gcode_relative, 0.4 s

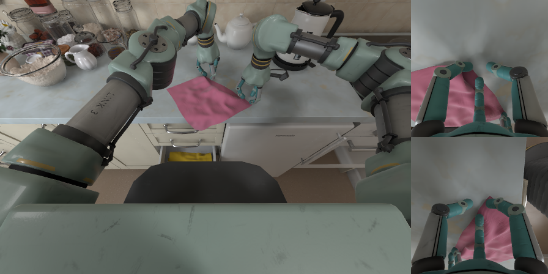R 541 -181 932, 2 -3 -100, -72 69 -4, 29, tips 0 -23 147, 19 11 146, -20 11 146. L 687 -25 931, 13 -13 -98, 73 -66 18, 30, tips 0 23 147, 20 -12 147, -20 -11 147. Base. Head 0 60. Camera 94 -3 1385, 50 0 -87, 0 -100 0

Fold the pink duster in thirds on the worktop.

T1 G91 G1 X0.9 Y1.1 Z-3.5 A0.0 B0.0 C0.0 S29.5
T2 G91 G1 X-3.4 Y3.0 Z-1.9 A0.1 B0.1 C0.0 S30.2
